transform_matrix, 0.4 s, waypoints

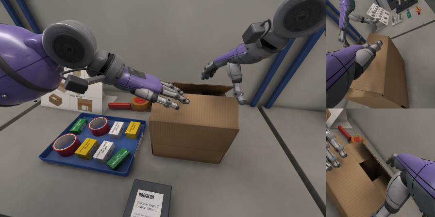R 501 -154 300, -8 1 -100, 94 33 -7, 96, tips 16 -36 106, 20 128 108, 3 130 108, -13 131 104. L 430 39 267, 4 -10 -99, -29 95 -11, 25, tips 56 -104 75, 26 -144 96, 5 -143 112, -18 -144 98. Base. Head 2 40. Camera 170 2 506, 77 2 -64, 3 -100 0
right matrix: -0.327 0.941 -0.084 0.501 0.944 0.329 0.014 -0.154 0.040 -0.075 -0.996 0.300; gripper: 0.096; thumb: 0.016 -0.036 0.106; index: 0.020 0.128 0.108; middle: 0.003 0.130 0.108; ring: -0.013 0.131 0.104
left matrix: -0.956 -0.291 0.037 0.430 -0.293 0.951 -0.103 0.039 -0.005 -0.109 -0.994 0.267; gripper: 0.025; thumb: 0.056 -0.104 0.075; index: 0.026 -0.144 0.096; middle: 0.005 -0.143 0.112; ring: -0.018 -0.144 0.098
base: 0.000 0.000 0.000
head: 0.029 0.698

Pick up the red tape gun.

right matrix: -0.327 0.941 -0.087 0.500 0.944 0.329 0.012 -0.154 0.040 -0.079 -0.996 0.336; thumb: 0.016 -0.036 0.107; index: 0.021 0.129 0.107; middle: 0.004 0.130 0.108
left matrix: -0.957 -0.290 0.031 0.419 -0.291 0.951 -0.099 0.072 -0.001 -0.104 -0.995 0.306; gripper: 0.030; index: 0.026 -0.143 0.097; middle: 0.004 -0.154 0.102; ring: -0.018 -0.145 0.097
